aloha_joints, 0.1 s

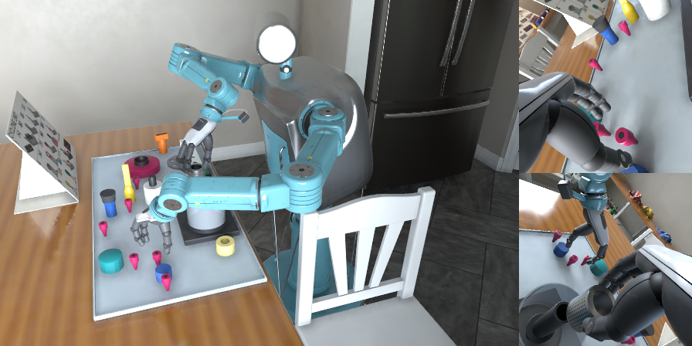R joints 126 -1 -92 105 65 -76 86, 466 136 201, 11 5 -99, 89 43 12, 45, tips 15 17 124, 21 76 125, 5 77 126. L joints 100 54 -87 81 107 -56 -34, 622 277 81, 0 0 -100, -58 81 0, 61, tips 15 -9 125, 21 -85 125, 4 -85 126. Torso joints 167. Base. Camera 728 1234 804, -33 -81 -49, -92 38 0
[1.748, 0.951, -1.523, 1.418, 1.864, -0.981, -0.592, 0.63, 0.015, -0.009, 0.125, 0.021, -0.085, 0.125, 0.004, -0.085, 0.126, 2.198, -0.013, -1.608, 1.825, 1.141, -1.335, 1.504, 0.47, 0.015, 0.017, 0.124, 0.021, 0.076, 0.125, 0.005, 0.077, 0.126, 0.167, 0.000, 0.000, 0.000]

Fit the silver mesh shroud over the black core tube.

[1.754, 0.952, -1.522, 1.421, 1.864, -0.985, -0.589, 0.63, 0.015, -0.009, 0.125, 0.021, -0.085, 0.125, 0.004, -0.085, 0.126, 2.214, -0.070, -1.608, 1.801, 1.149, -1.341, 1.537, 0.31, 0.015, 0.026, 0.123, 0.021, 0.071, 0.125, 0.004, 0.076, 0.125, 0.165, 0.000, 0.000, 0.000]
